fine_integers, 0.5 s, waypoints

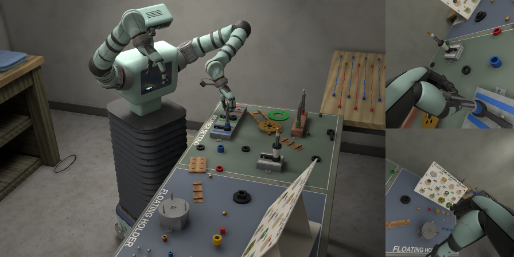R 579 -331 1366, 0 0 -100, 100 0 0, 81, tips 13 -10 103, 18 89 104, 3 90 105. L 462 134 1028, 0 0 -100, -100 -6 0, 11, tips 12 -27 104, 20 -51 105, 5 -49 105. Base. Camera 1756 -1147 1952, -67 56 -49, 65 76 -3
57939,-33052,136586,-22224,-22186,52,8060,1269,-1043,10328,1781,8906,10425,343,8967,10526,46198,13405,102847,22839,-21559,30,1075,1211,-2666,10420,1984,-5120,10497,501,-4882,10524,0,0,0

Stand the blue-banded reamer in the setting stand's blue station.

57928,-33067,136582,-22223,-22184,54,8060,1258,-1031,10331,1784,8896,10429,337,8961,10529,46149,13380,102825,22829,-21553,18,1950,1208,-2117,10445,2004,-5642,10495,507,-5580,10545,-1,-5,1
